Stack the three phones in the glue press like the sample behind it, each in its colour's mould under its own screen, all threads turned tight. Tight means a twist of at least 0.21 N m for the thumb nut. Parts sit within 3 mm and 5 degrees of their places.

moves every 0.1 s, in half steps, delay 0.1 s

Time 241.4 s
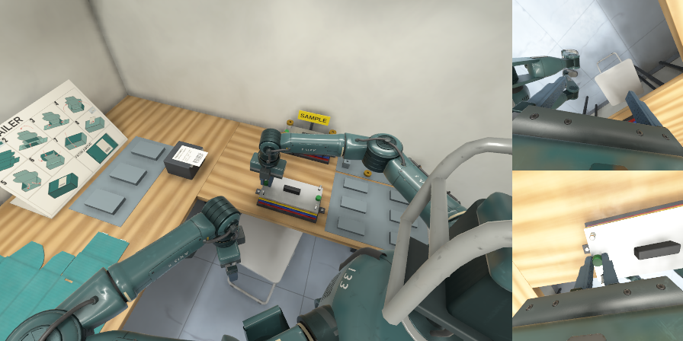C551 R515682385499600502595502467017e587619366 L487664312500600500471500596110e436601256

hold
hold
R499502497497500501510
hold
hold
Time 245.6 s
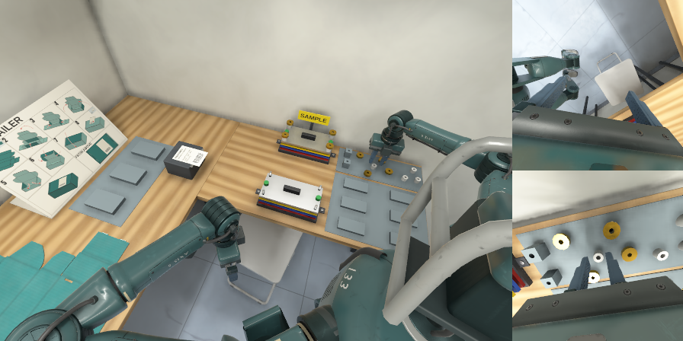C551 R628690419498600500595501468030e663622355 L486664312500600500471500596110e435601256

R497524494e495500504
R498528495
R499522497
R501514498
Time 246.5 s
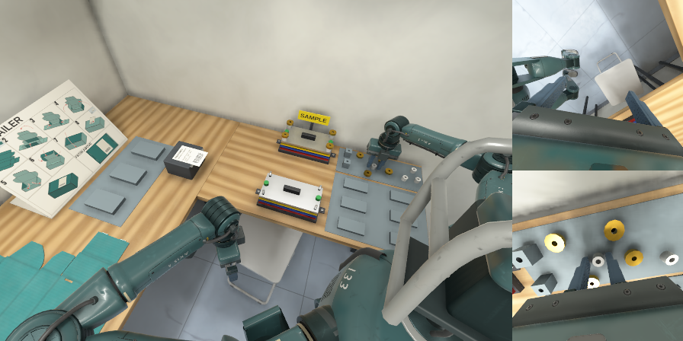C551 R627696418499600499595501468030e662622356 L486664312500600500471500596110e436601256

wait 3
R500500500500500500494
hold
hold
R496478498
R488456494
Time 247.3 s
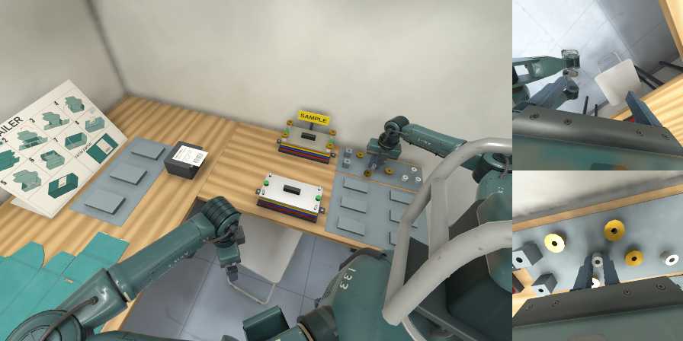C551 R627696418499600499595501468018e662622356 L486664312500600500471500596110e436601256

R464448479
R439454461
R421462452
R416468449
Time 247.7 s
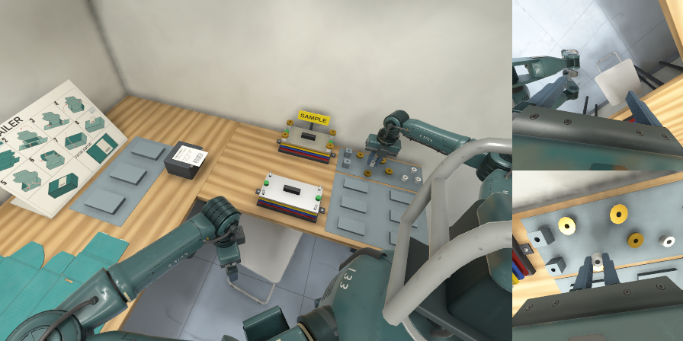C551 R622688415499600499595501468018e663620355 L487664312500600500471500596110e436601256

R415472447
R415474447e476488517
R413474446e469484520
R413474446
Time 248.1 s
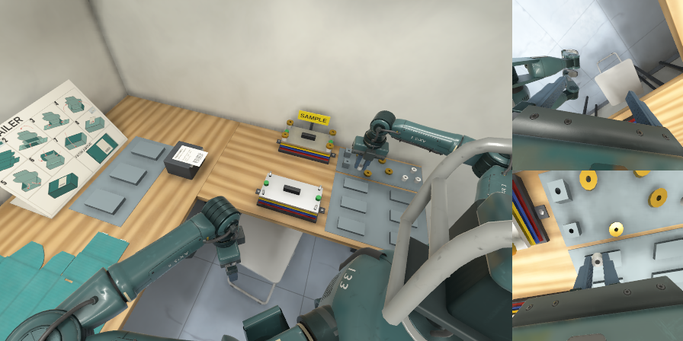C551 R602680403499600499595500469018e660618358 L486664312500600500471500596110e436601256

R413474446
R414472449
R414472449
R412474448
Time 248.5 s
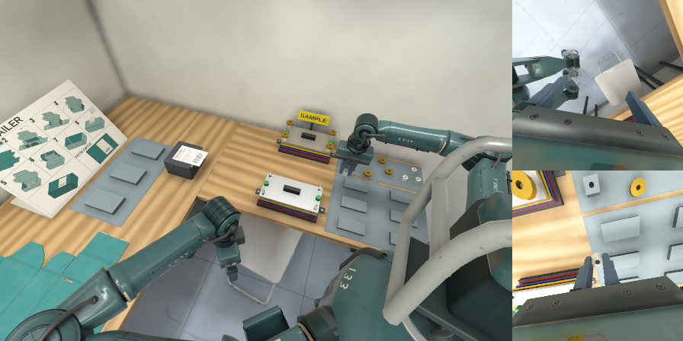C551 R584675392500600498595500469018e652615363 L486664312500600500471500596110e435601256

R417478448e436480523
R424486451e438482520
R446504465e457498514
R469522482
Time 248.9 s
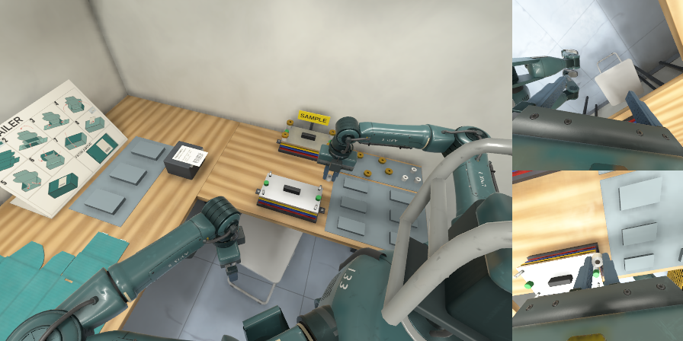C551 R568670383500600498595499469018e639612368 L486664312500600500471500596110e436601256

R489522494
hold
R500500500
hold
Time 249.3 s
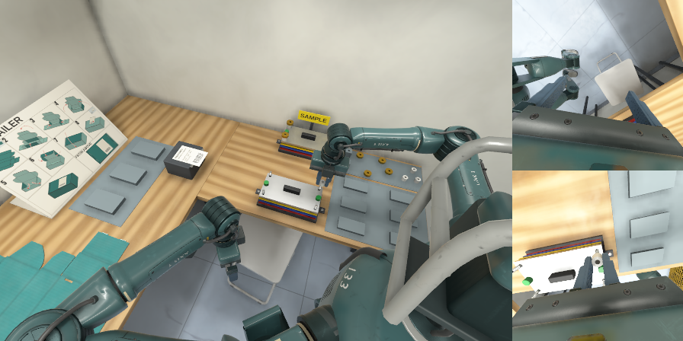C551 R563673379500600498595499469018e636613369 L486664312500600500471500596110e436601256

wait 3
R500502500
R500504500
R498508499
R498510499
R500512500
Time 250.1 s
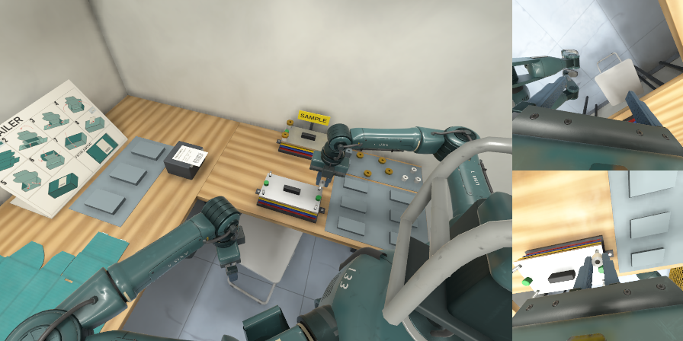C551 R563674379500600498595500469018e636614369 L486664312500600500471500596110e436601256

R500512500
R500512500
R500510500
R500510500
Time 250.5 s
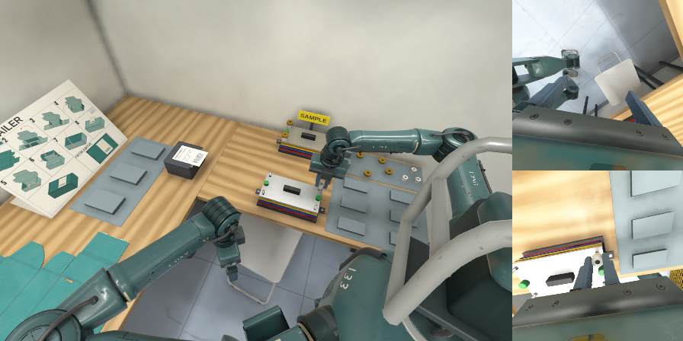C551 R562677379500600498595499469018e635615369 L486664312500600500471500596110e436601256

R500512500
R500512500
R500512500
R500512500
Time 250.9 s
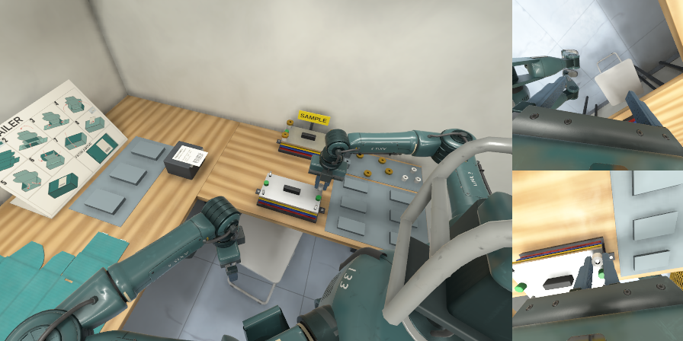C551 R563679379500600498595499469018e635616369 L486664312500600500471500596110e436601256

R500512500
R500512500
R500500500
hold
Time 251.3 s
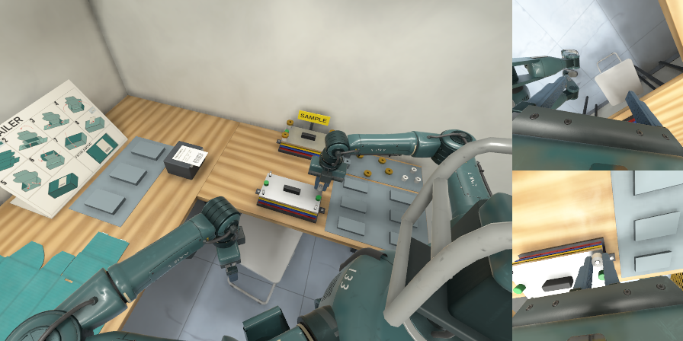C551 R562680379500600498595500468018e635617369 L487664311500600500471500596110e436601256

hold
hold
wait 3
R502500501
R502502501
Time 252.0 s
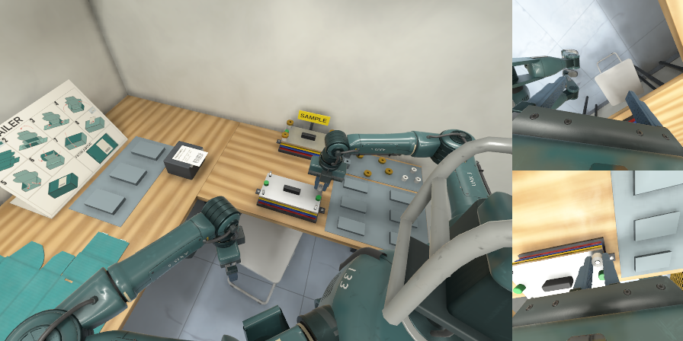C551 R562680379500600498595499469018e635617369 L486664312500600500471500596110e436601256

hold
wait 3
R500502500
R500504500
R500508500
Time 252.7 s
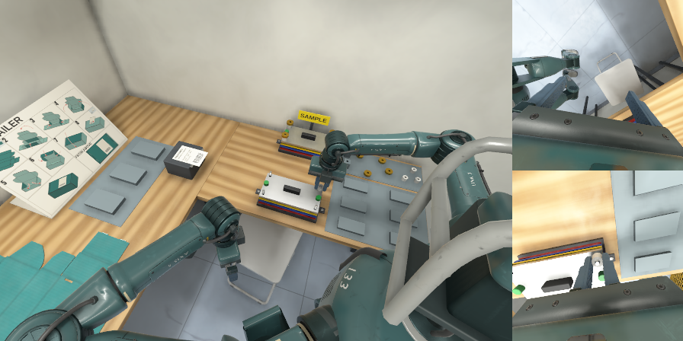C551 R563680379500600498595499469018e635617369 L486664312500600500471500596110e436601256

R500508500
hold
hold
R500500500500500500511
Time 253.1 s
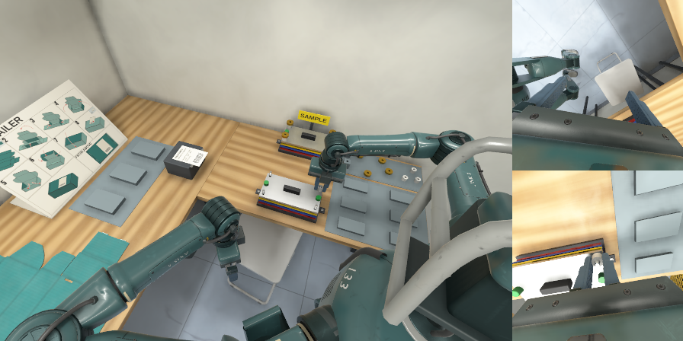C551 R563681379500600498595499469018e635617369 L486664312500600500471500596110e436601256

hold
hold
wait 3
R500478500
R508456502
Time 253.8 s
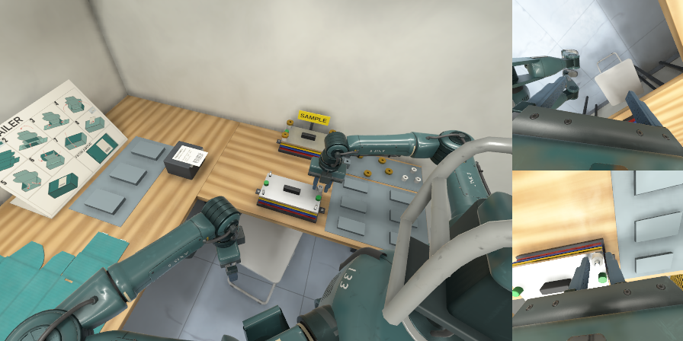C551 R563681379500600498595499469029e635617369 L486664312500600500471500596110e436601256

R540458510
R573478520
R596500527
R604514529
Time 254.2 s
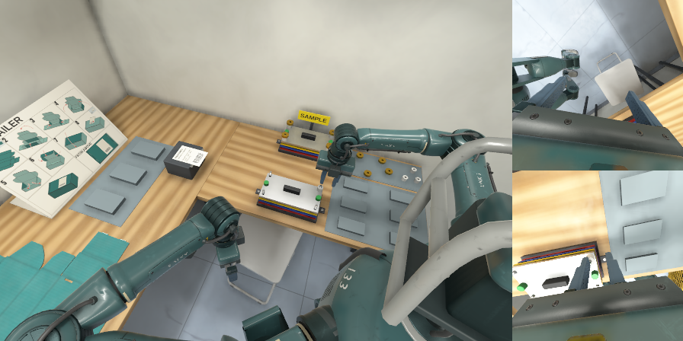C551 R570674381500600498595500469029e643615367 L486664312500600500471500596110e435601256

R607522528
R606522530
R606522530e568504452
R606522530e561500453
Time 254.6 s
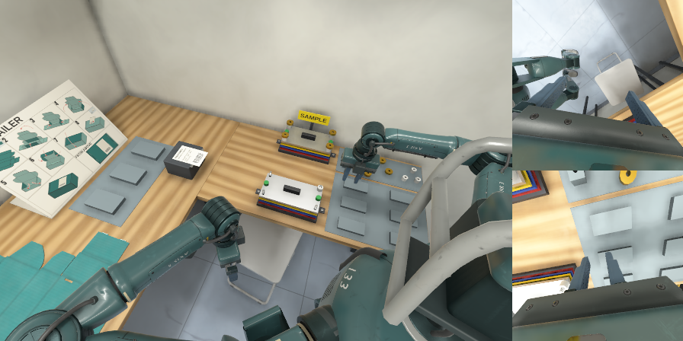C551 R592678387499600498595500469029e660617358 L486664312500600500471500596110e435601256

R604520529
R605520528
R607522528
R606522530
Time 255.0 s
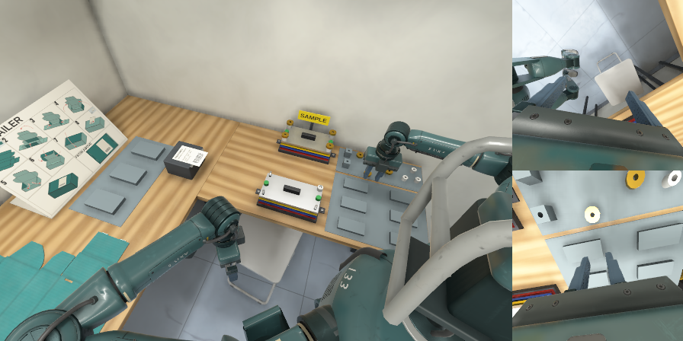C551 R614682393499600498595501469029e672618348 L486664312500600500471500596110e435601256

R604522529
R604520529
R602520528
R595520525
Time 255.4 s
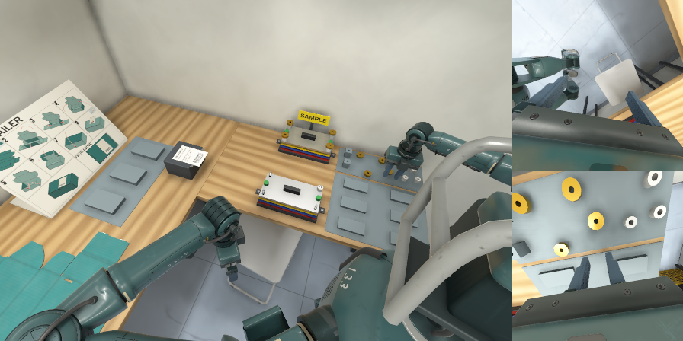C551 R634686398499600499595501469029e679619340 L486664312500600500471500596110e435601256

R578518520
R553514514
R528508508500502500500
R510504503
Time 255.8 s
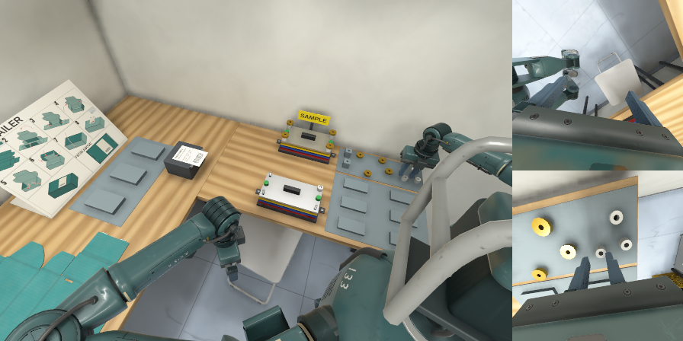C551 R653690403498600499595501468029e681620337 L487664312500600500471500596110e435601256

hold
hold
hold
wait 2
R498510499
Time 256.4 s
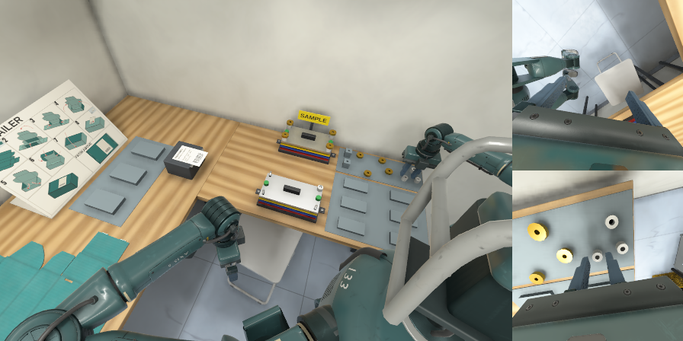C551 R654691404498600499595501468029e681620336 L486664312500600500471500596110e435601256

R496520498
R498526499
R500522500500498500500
R500514500
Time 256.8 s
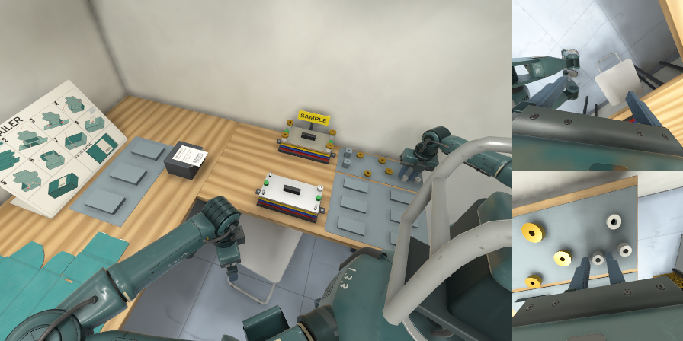C551 R654695403499600499595501468029e680621337 L486664312500600500471500596110e435601256

hold
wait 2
R500500500500500500484
hold
hold
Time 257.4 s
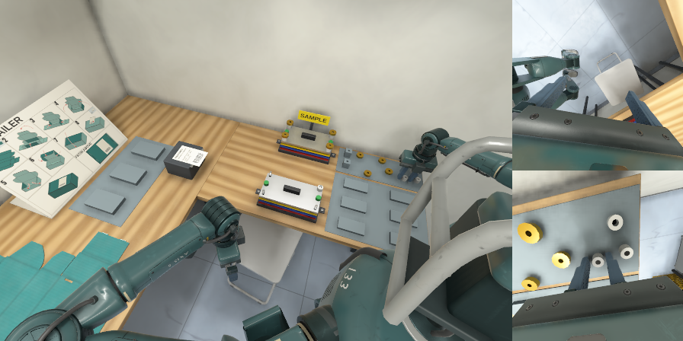C551 R654696403499600499595501468029e680621337 L486664312500600500471500596110e435601256

hold
hold
hold
R500500500500500500494
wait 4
R495476497
R487452495
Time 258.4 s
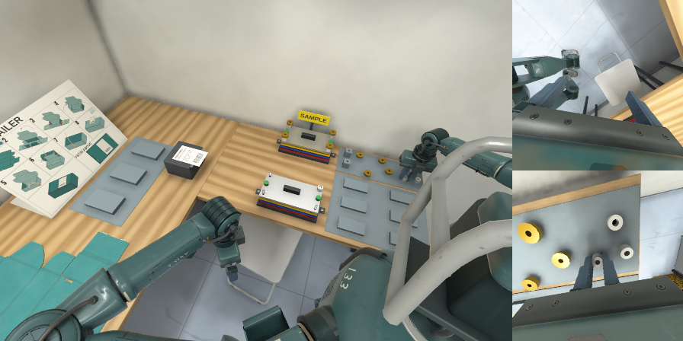C551 R654696403499600499595501468018e680621337 L486664312500600500471500596110e435601256

R461444484
R432452469500502500500
R415462460
R408472457500500500500
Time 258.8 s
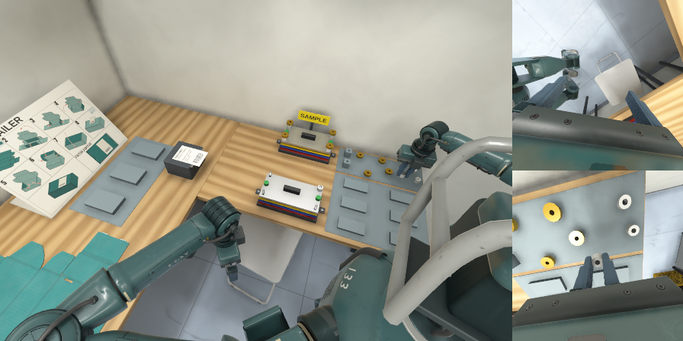C551 R644685399499600500595501468018e681620336 L486664312500600500471500596110e435601256

R403478456
R400478457500500500500e481490528 Le500502500
R400478457
R401478456
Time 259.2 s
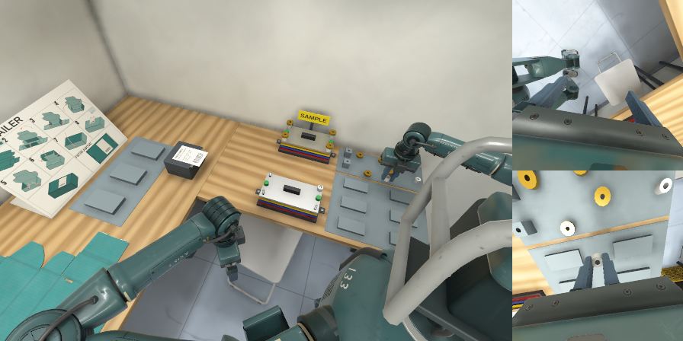C551 R623680390499600500595501468018e679619340 L487664312500600500471500596110e435601256

R404480455
R403480456
R401478456
R401478456e442484551
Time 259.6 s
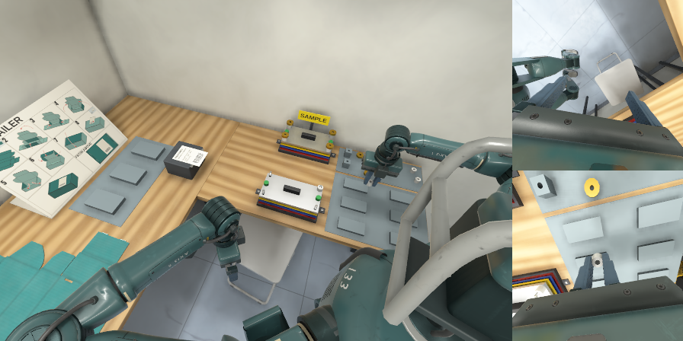C551 R603676381500600499595500468018e671617348 L487664312500600500471500596110e435601256

R403478456
R401478456
R401478456
R401478456
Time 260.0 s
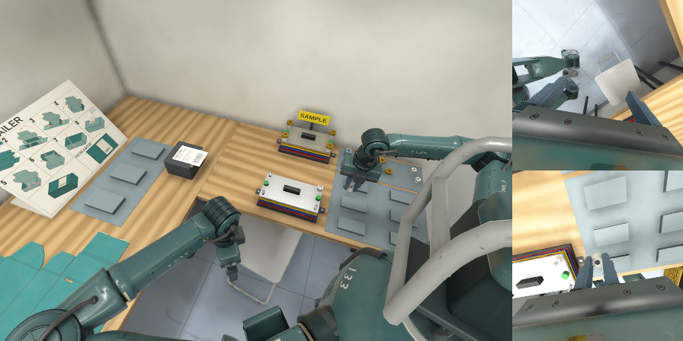C551 R585671373500600499595499468018e657614359 L486664312500600500471500596110e435601256

R401478456e410480539
R406482456e409480532
R418496462e420490524
R434514470499500502500e435500516
